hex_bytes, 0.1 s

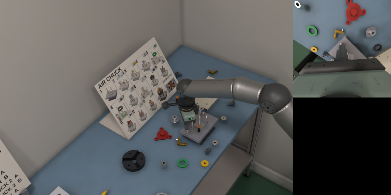R 67 1164 1000, 0 100 0, -18 0 98, 0. Base. Camera 1256, -6 70 71, 100 9 0

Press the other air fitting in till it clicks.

7FD804827800800800FF0800800800
